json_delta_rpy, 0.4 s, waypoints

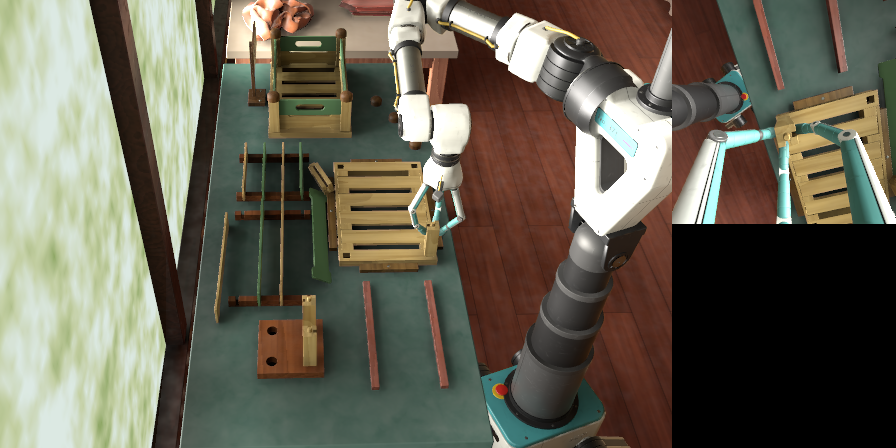R 276 -212 109, 0 0 -100, 43 -90 0, 18, tips 0 -16 197, 20 9 198, -7 4 194. Base. Camera 949 829 1328, -27 -65 -71, -93 36 2

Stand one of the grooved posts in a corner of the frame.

{"arm": {"position": {"x": -0.7, "y": -0.7, "z": -21.7}, "rotation": {"roll": 0.0, "pitch": 0.2, "yaw": -0.1}, "grip": 0.11, "thumb": {"thumb_x": 0.0, "thumb_y": 25.5, "thumb_z": -9.7}, "index": {"index_x": -37.6, "index_y": -19.8, "index_z": -17.0}, "middle": {"middle_x": 23.1, "middle_y": -12.8, "middle_z": -11.1}}, "base": {"forward": 0.0, "left": -0.1, "turn_left": 0.0}}
